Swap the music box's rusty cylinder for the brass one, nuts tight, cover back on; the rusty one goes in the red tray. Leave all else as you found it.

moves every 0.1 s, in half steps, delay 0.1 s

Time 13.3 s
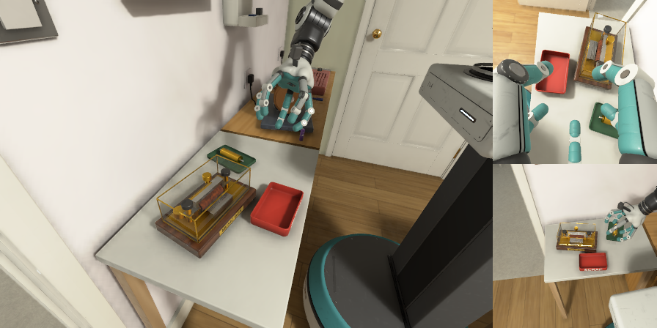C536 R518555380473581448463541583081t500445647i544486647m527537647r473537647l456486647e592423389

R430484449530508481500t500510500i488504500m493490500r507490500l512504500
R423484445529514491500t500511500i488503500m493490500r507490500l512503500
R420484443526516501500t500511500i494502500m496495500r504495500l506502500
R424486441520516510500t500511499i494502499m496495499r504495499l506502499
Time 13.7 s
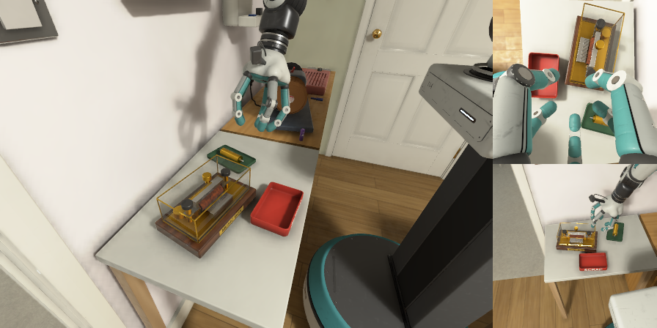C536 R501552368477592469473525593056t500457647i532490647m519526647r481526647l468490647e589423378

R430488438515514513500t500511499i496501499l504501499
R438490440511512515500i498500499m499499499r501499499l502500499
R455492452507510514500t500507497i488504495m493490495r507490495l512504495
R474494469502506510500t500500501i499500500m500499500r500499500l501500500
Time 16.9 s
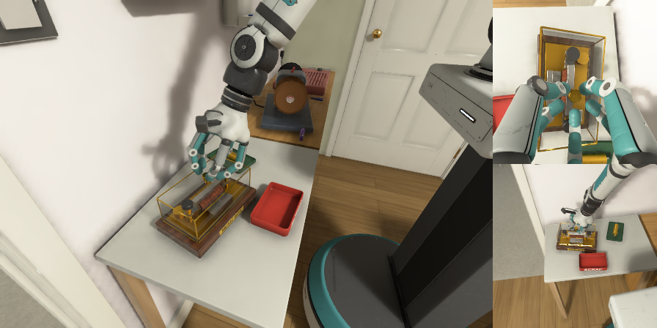C536 R481575352464591481481513597032t500476646i522493647m514520646r486520646l477493647e569439368

R497508500
R501502501
Rt500501500i499501500m500499500r500500501l501500500
Rt500505500i495502500m498497500r502497500l504501500
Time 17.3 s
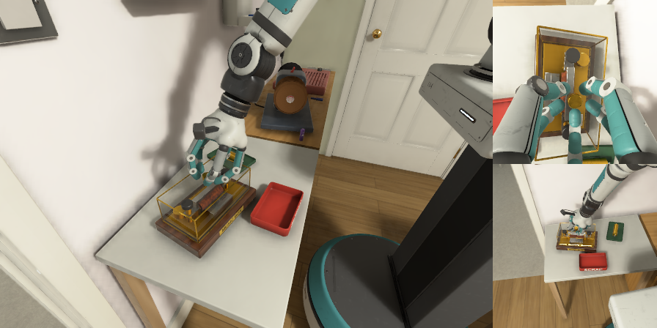C536 R480576352463591481481513597032t500476646i522493647m514520646r486519646l478493646e568440368

hold
Rt500505500i495501500m497497500r502497500l504501500
Rt500505500i495501500m497497500r502497501l504502500
Rt500505500i495501500m497497500r502497501l504502500
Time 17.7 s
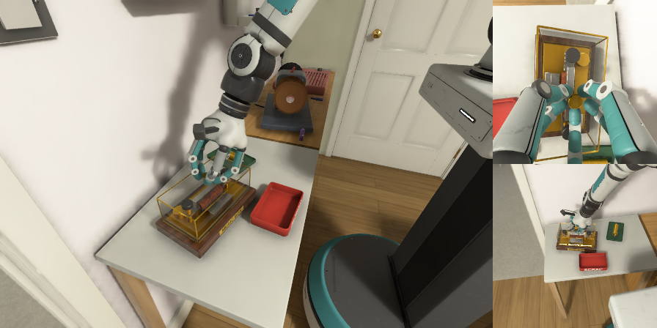C536 R480576352463591481481513597022t500482647i517494647m512516646r489516646l482494646e568440368

Rt500505500i499500499m498496500r502496500l504502500
Rt500499500i500500499m498496500r503495500l499500500
Rm497496500r500499499
Rt500505497i492502497m497497497r503495497l506502497
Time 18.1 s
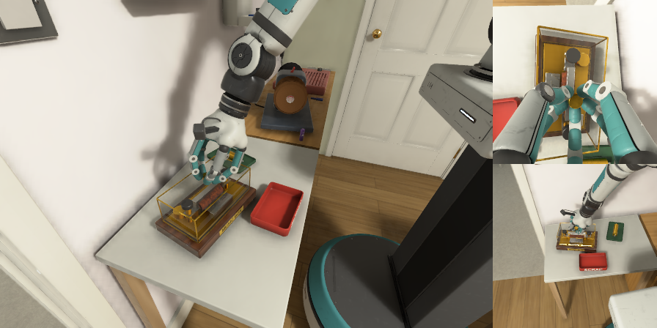C536 R480576352463591481481513597018t500482647i518494647m510513647r490514647l482494647e568440368

Rt500511495i487504494m495494495r506492494l512504494
hold
Rt500509496m495493496l511502495
Ri489503495r506491495
Rm495493495
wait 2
R503474503
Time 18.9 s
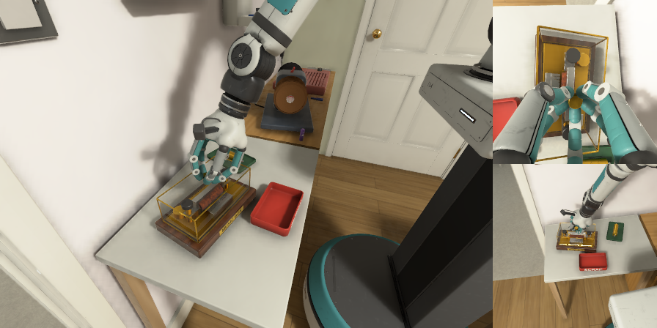C536 R480576351464591481481513597016t500484647i516495647m509513646r490514647l484495647e568440368

R503448503
R501424501t500509496i488503494m495492495r507490494l512502494
R507414504t500510495i487503493m494491494r508489493l514502493
R524420521t500511494i486503492m494489493r509488491l515503492
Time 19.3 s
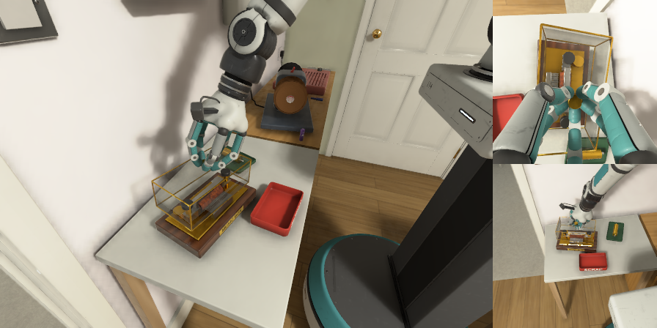C536 R481562352463591481481513597016t500485647i515495647m509513646r490514647l484495647e576433369

R545438543500498500500
R563464561500496500500r509488492
R574488571500496500500
R581504574500496500500
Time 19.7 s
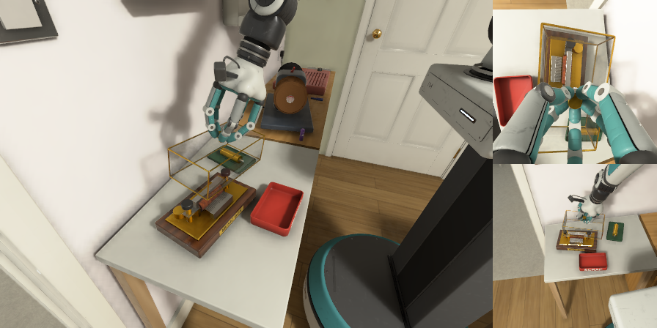C536 R493554364464591480479513597016t500485647i515496647m509513646r490514646l484495647e587424374

R580508576500496500500
R580508576500496500500
R581506574500496500500
R581506574501496499500
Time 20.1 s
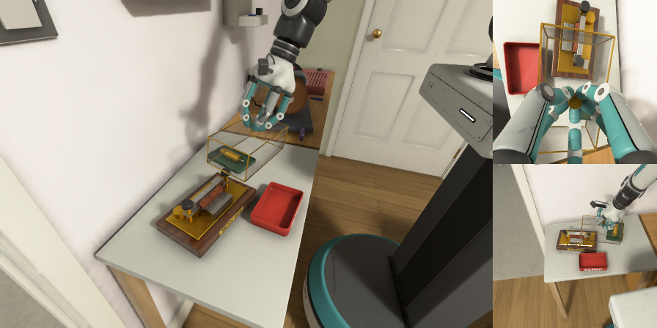C536 R510556380464591479476513596016t500485647i515496647m509513646r490514647l484495647e596420380

R580508576501494499500
R580508576
R578510575500496500500
R578520572501496499500
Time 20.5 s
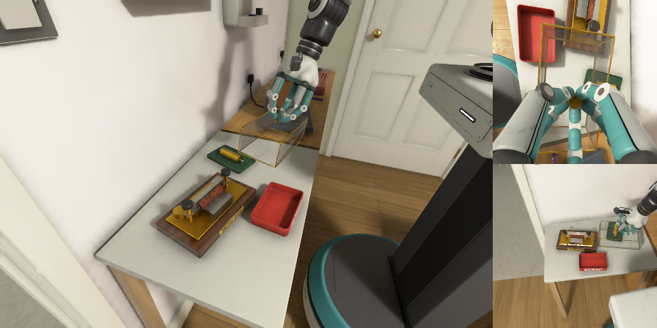C536 R527558396464591477473513595016t500485647i515496647m509513646r490514647l484495647e603418386

R572536566501496499500
R557562553500496500500i486502493m495489494l514504492
R541582539500496500500
R524582521
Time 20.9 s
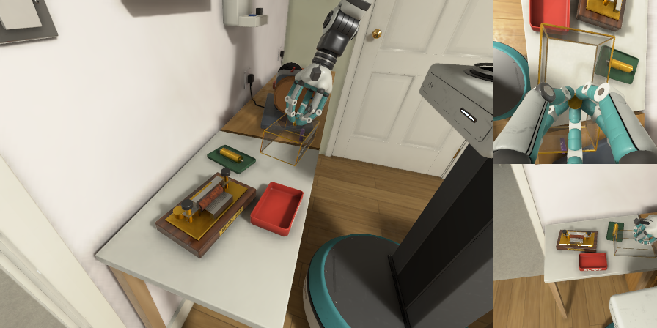C536 R540571408465591476470513594016t500485647i515495647m509513646r490514647l484495646e598423398

R509570508501498499500
R503546500
R503526500
R503510500
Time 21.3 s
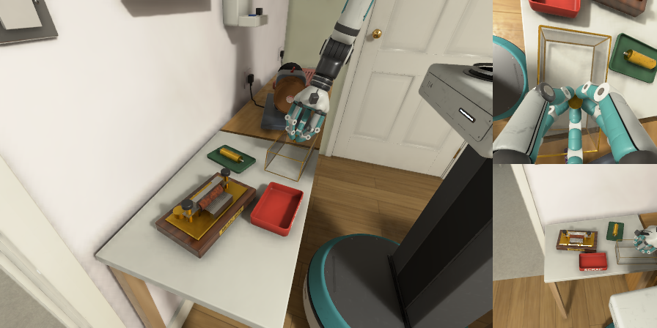C536 R541583409466591476469513594016t500485647i516495647m510513646r491514646l485495646e589430404

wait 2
Rt500508496i488502494m494492495r505491495l510502495
Rt500503498i496501498m498497498r502497498l504501498
Rt500499500i501500500m500501500r499500500l499500500
Rr500501500
R503500500t500499500m501501500r500501500l499500500
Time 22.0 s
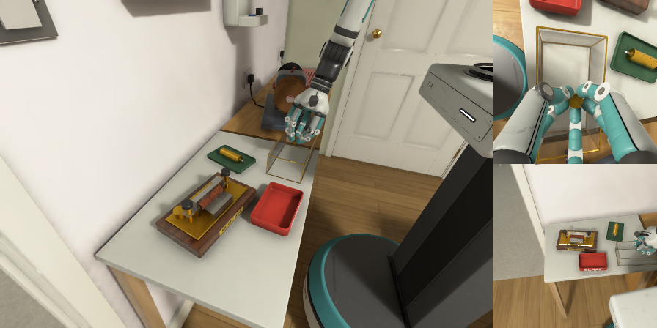C536 R541583409466591476469513594019t500483647i518494648m511514647r490515647l483495646e589430404

Ri500500499r499501500
Rt500497500i502499500m502502500r498502500l497499500
R501498501t500493500i506498499m504505500r495505500l493497500
Ri506498499m503505500
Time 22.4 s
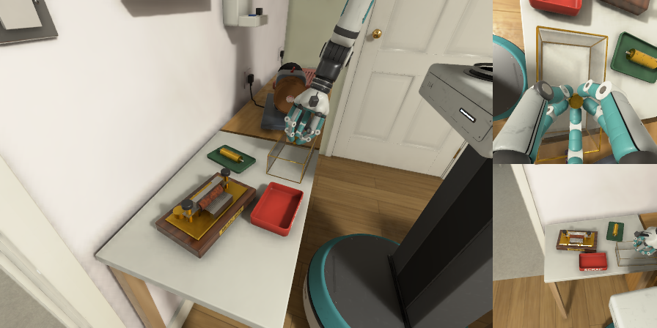C536 R541584409466591476469513594024t500480647i520494647m512516647r489517646l481495646e589430404

Rt500496499i504499499m502503500r495505500l496498500
Ri501499500m500501500r496504500l497499501
Rr496503501
R503496500i499500500l498499501
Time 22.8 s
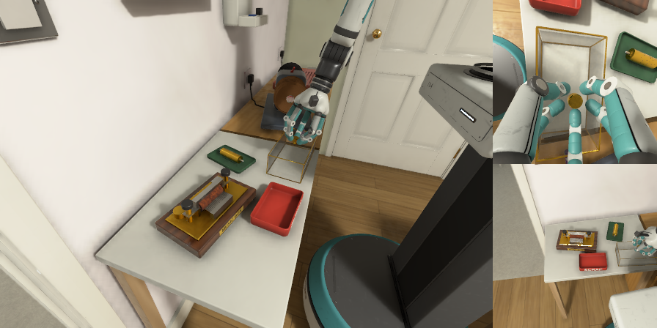C536 R541583409466591476469513594032t500476646i523492647m514519647r486520646l478493646e589430404

R503484500r497502501
R500468497500502500500t500498500i502500500m501502500r496504501l497499500
R488458489498510496500r500501500l499500500
R476456479495520490500r501499500l499500500
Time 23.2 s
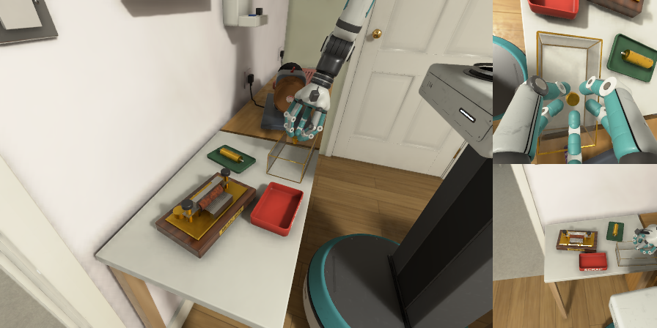C536 R540578408467591477473514595036t500475646i524492647m515520646r482523647l475492647e593426400

R463468467495528488500r502498500
R455482460495532485500
R451490459493536483500r501499500
R454494462495538485500
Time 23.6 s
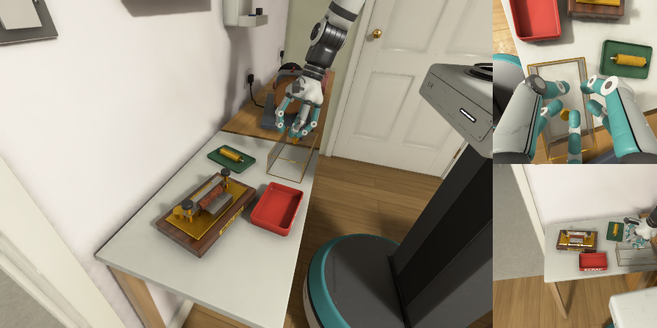C536 R530573400472594481497519598036t500474646i525492647m515521647r484521647l475492647e591424392

R460496464496538486500
R463498467496538486500
R463498467495540485500
R460498467496542486500
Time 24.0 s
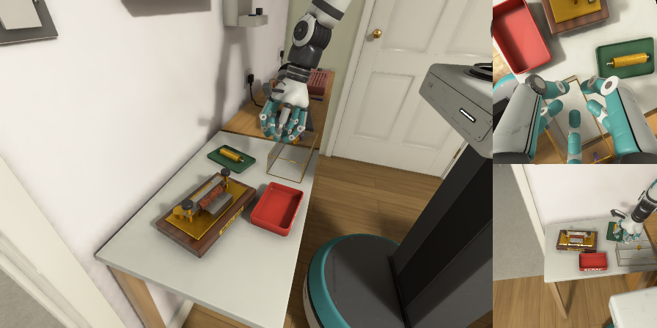C536 R521573392478596485527520594035t500474646i525492647m515521647r484521647l475492647e586426386

R460498467498542487500
R461500466498542485500
R460500464498544485500
R457500464499548486500
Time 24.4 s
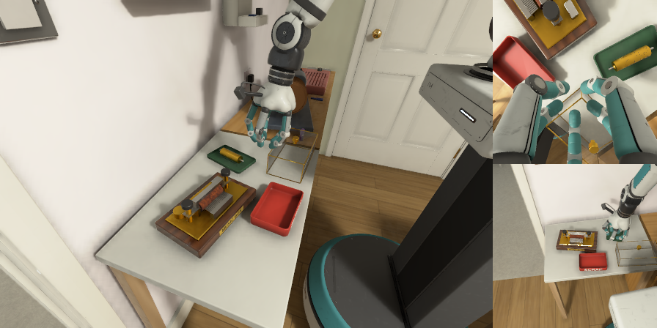C536 R512573385486598490557517581035t500474646i525492647m515521647r484521647l475492647e581429381

R454498462501550487500
R448498456503552487500
R443500452503554487500
R439504449503552487500
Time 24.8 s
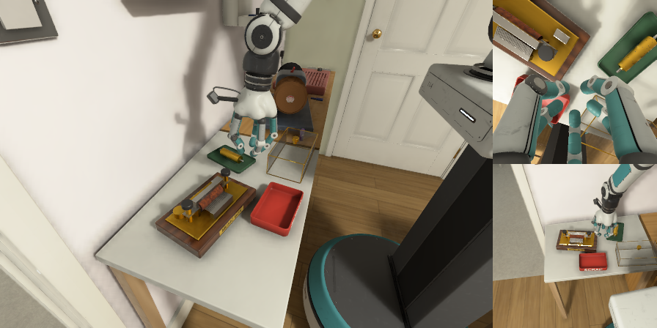C536 R501574375493600496584508553035t500474646i525492647m515521647r484521647l475492647e573435375

R437508447505550488500
R451512456504538493500
R469516472501524496500
R487512488501512499500
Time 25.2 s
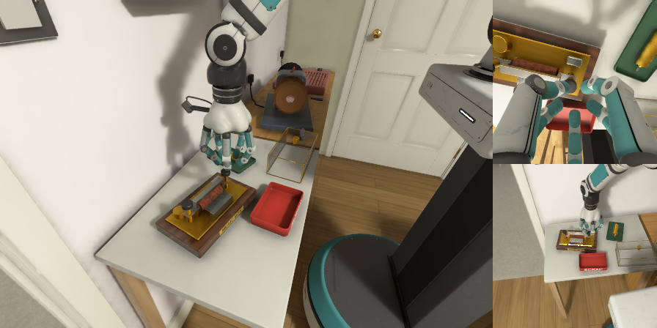C536 R489577366500600500596500527035t500474646i525492647m515521647r484521647l475492647e564444369

R497504497500504500500
hold
hold
R504512501
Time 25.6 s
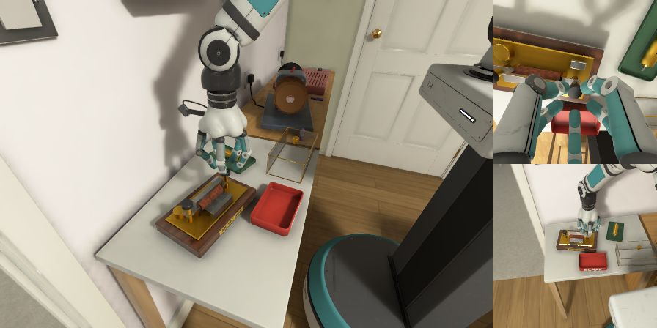C536 R489577365500600500597500526035t500474646i525492647m515521647r484521647l475492647e564445369

R503524500
R503526500
R501516501
R503508503
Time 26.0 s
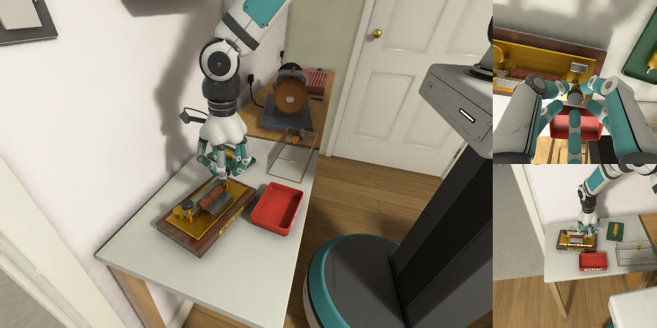C536 R489583365500600500597500526035t500474646i525492647m515521647r484521647l475492647e562448369

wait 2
Rt500501500i498500500m499499500r501499500l502500500
Rt500504500i495501500m497496500r503496500l505501500
hold
Rt500504500i495502500m497496500r503496500l505502500
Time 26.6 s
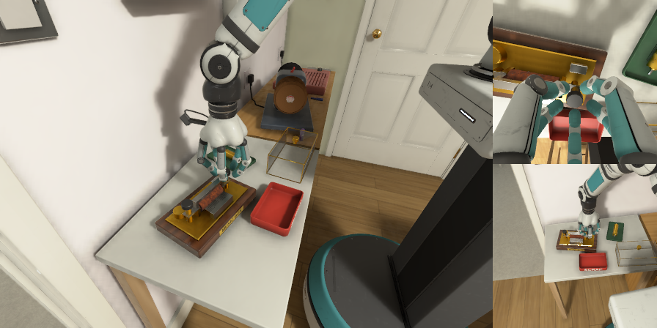C536 R489583365500600500597500526031t500476646i522493647m514519647r486519647l477492647e562448369

Rt500504501i494502500m497496500r503496500l505502500
Rt500504501i495502500m497496500r503496500l506502500
Rt500505500i494502500m497496500r503496500l506501499
Ri499500499m497495500r504495500l507501499
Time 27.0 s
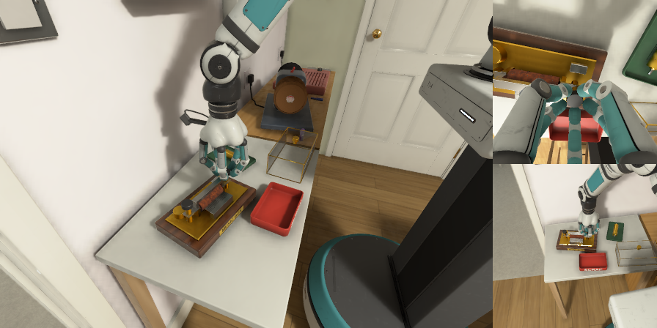C536 R489583365500600500597500526021t500481647i518494648m511515647r489515647l481495648e562448369

Rt500503498i495502497m498497498r503497498l505500497
Rt500508496i488504493m494491494r507491494l512503494
Rt500513493i481506489m490486489r510486489l517506489
Rt500510495i485505492m492489492r508489492l514505492
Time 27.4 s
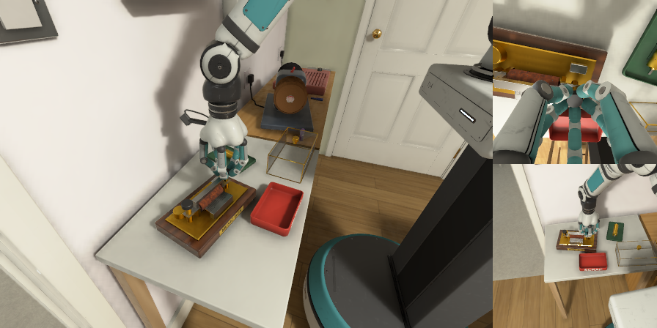C536 R489583365500600500597500526018t500483647i516495647m510514646r490513647l483495647e561448369

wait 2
R503496500500456500500
R503496500500412500500
R501496501500396500500t500510495i485504492m492488492
R503498500500394500500t500512494i483505490m491486491r510486490l517506490
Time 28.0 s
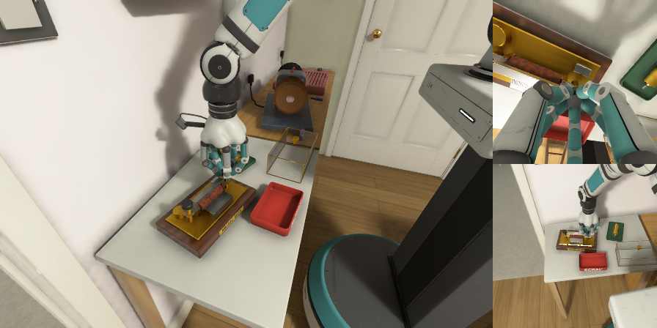C536 R489583365500600500578500563018t500483647i516495647m510514646r490514647l483495647e562448369

R503498500500394500500t500513493i481505489m490484489r511485489l518506489
R503496500500394500500
R501496501500394500500
R501496501499394499500
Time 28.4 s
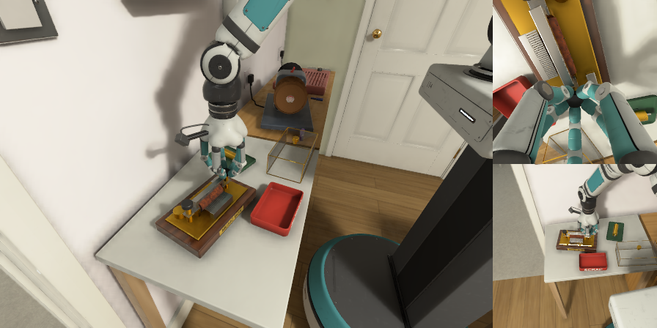C536 R489583365500600500509500600017t500483646i516495647m510514646r490514647l484496647e562448369

R503496500499422499500
R503496500500466500500
hold
hold
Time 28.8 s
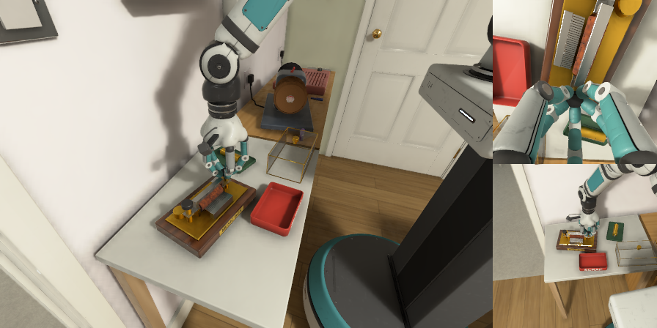C536 R489583365500600500465500594017t500483646i516495647m510514646r490514647l484496647e561448369

R503496500499456501500
R503496500499412501500t500511494i483504491m491486491r510486490l516505491
R503496500500396500500t500510494i484504491m491487491l515505491
R503496500500394500500t500510495r509487491
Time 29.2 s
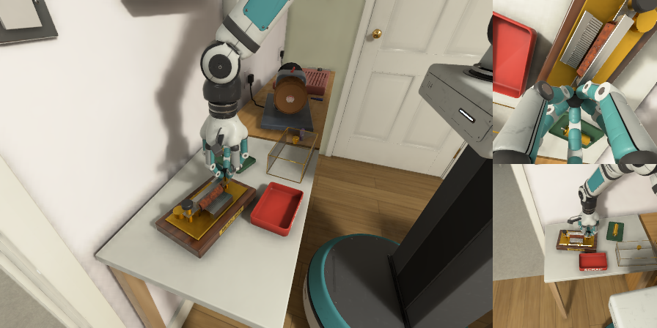C536 R489583365500600500430500571018t500483647i516495647m510514646r490514647l484496647e562448369

R503496500500394500500i485504492m492487492l515505492
R503496500500394500500l514504492
R503496500500394500500r509488491
R503498500500394500500t500510495
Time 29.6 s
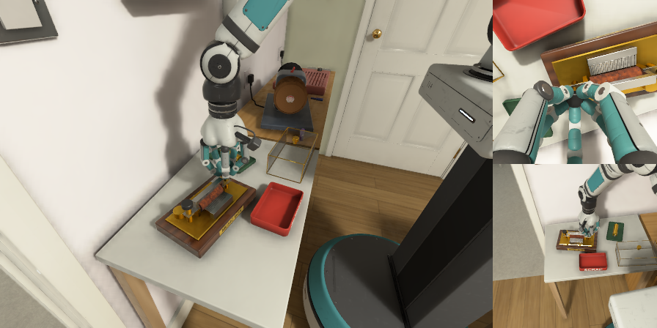C536 R489583365500600500400500499018t500483647i516495647m510514646r490514647l483496647e562448369

R503498500500394500500
R503496500500394500500
R503496500500394500500
R503496500500394500500
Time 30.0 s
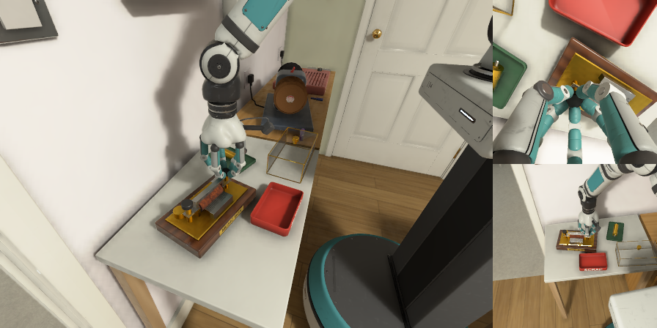C536 R489583365500600500431500428018t500483647i516495647m510514646r490514646l483495647e561448369

R503496500500394500500
R501498501500394500500
R501498501500394500500
R503496500500394500500
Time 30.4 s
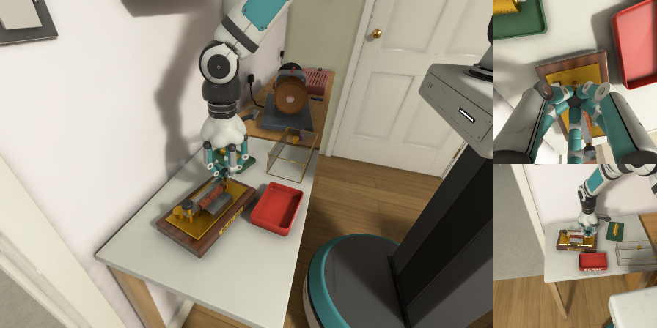C536 R489583365501600500503500400018t500483647i516495647m510514646r490514646l483495647e561449369

R503496500499394501500
R501496501499394501500m492488492r508489492l514506492
R501496501500394500500t500507497i490503495m494492495r506492495l510504495
R501496501500394500500t500502499i497501499m498497499r502497499l503501499
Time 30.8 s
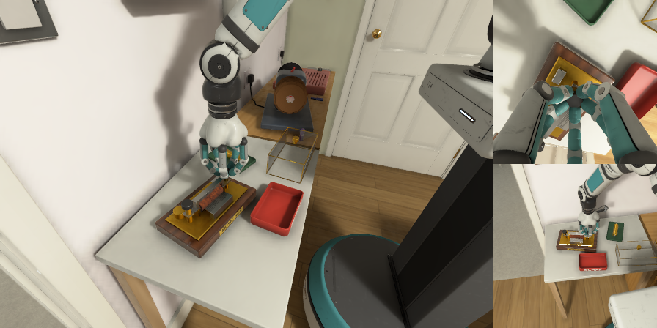C536 R489583365500600500574500433018t500483647i516495647m510514646r490514646l483496647e562448369

R501498501499402501500t500499500i501500500m501500500r499500500l500499500
R501498501499438501500l499499500
R503498500500478500500t500499499i500499499m500500499r500500499
Rt500499499i500499499m500500499r500501499l499500499
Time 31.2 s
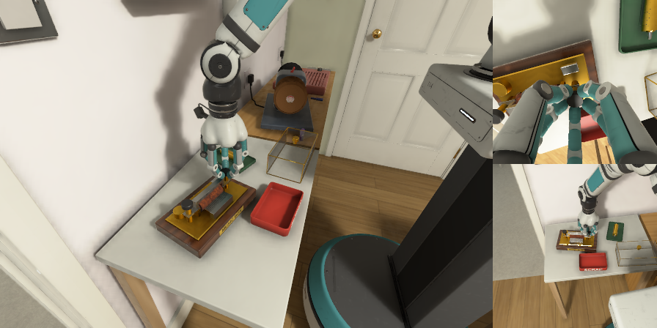C536 R489583365500600500599500484021t500481647i518495648m511515647r489515647l482495647e562448369

Rt500496499i503498499m502502499r498503499l497499499
R503498503t500494500i506497500m504505500r497505500l495498500
R503498503500506500500t500496500i506498499
R503496503500540500500i503499500m502503500l497499500
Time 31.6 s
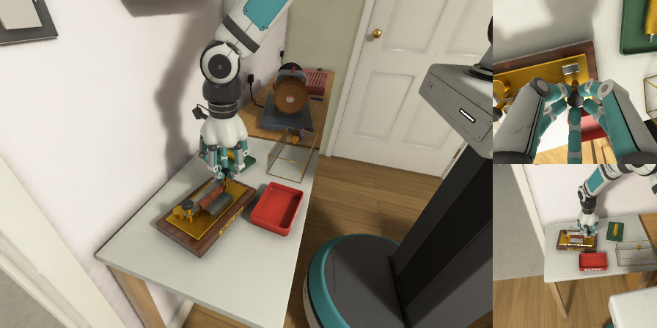C536 R489583365500600500599500483029t500477646i522493647m513518646r487518646l479494647e562448369

R501494501500578500500
R501492501500598500500i499500500
R503492500500604500500
R503494500500604500500
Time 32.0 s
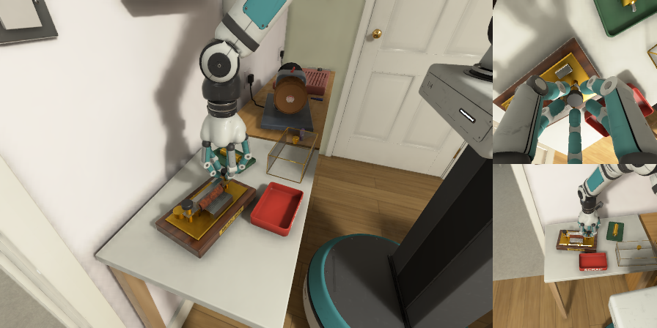C536 R489582365500600500573500431032t500476646i523492647m514520646r486520646l477493647e562448369

R501496501500602500500
R501498501500604500500
R503498503500604500500
R503498503500604500500
